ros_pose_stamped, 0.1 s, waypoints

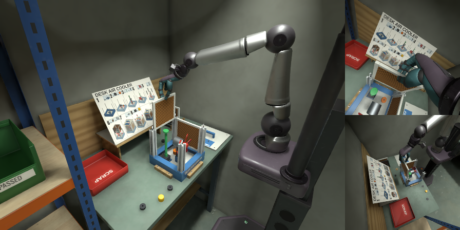R 576 151 380, 6 17 -98, 100 1 6, 5, tips 15 35 124, 24 56 125, 6 55 126, -10 43 56, -22 42 51. Base. Camera -23 831 735, 56 -70 -46, -78 -63 1
pose: {position: {x: 0.5756, y: 0.1513, z: 0.3803}, orientation: {x: -0.697, y: -0.711, z: -0.080, w: 0.039}}
gripper: {position: 0.0052}
thumb: {thumb_x: 0.0154, thumb_y: 0.0352, thumb_z: 0.1245}
index: {index_x: 0.0237, index_y: 0.0556, index_z: 0.1255}
middle: {middle_x: 0.0061, middle_y: 0.0552, middle_z: 0.1257}
ring: {ring_x: -0.0104, ring_y: 0.0427, ring_z: 0.0559}
little: {little_x: -0.0223, little_y: 0.0416, little_z: 0.0507}
base: {forward: 0.0000, left: 0.0000, turn_left: 0.000}

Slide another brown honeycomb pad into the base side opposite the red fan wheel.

pose: {position: {x: 0.5758, y: 0.1519, z: 0.3784}, orientation: {x: -0.697, y: -0.711, z: -0.080, w: 0.039}}
gripper: {position: 0.0000}
thumb: {thumb_x: 0.0171, thumb_y: 0.0496, thumb_z: 0.1189}
index: {index_x: 0.0224, index_y: 0.0488, index_z: 0.1228}
middle: {middle_x: 0.0055, middle_y: 0.0479, middle_z: 0.1219}
ring: {ring_x: -0.0097, ring_y: 0.0420, ring_z: 0.0565}
little: {little_x: -0.0219, little_y: 0.0416, little_z: 0.0506}
base: {forward: 0.0000, left: 0.0005, turn_left: 0.000}
